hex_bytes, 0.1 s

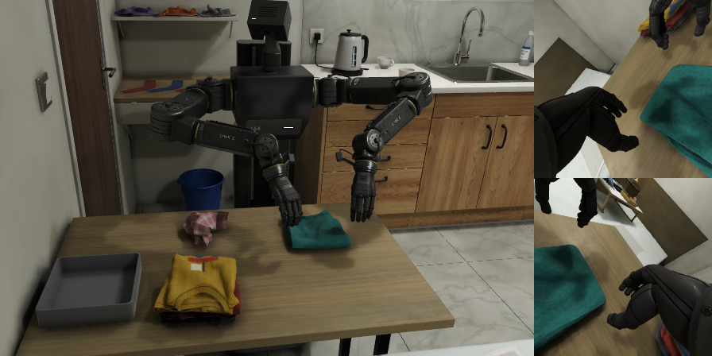R 76 637 1120, 2 100 -3, 54 -3 -84, 42, tips 12 12 105, 18 67 105, 3 67 105, -11 67 102, -23 69 92. L 262 636 1153, -1 100 -3, 22 3 98, 42, tips 12 -12 105, 18 -67 106, 3 -67 105, -11 -67 102, -23 -68 92. Base. Camera 1489, 1 42 91, 100 -2 0

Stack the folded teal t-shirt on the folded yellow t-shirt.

80080080080080080079F8008008008008008008008008008008008008008008007FC7FA7FE800800800782800800800800800800800800800800800800800800800800800800
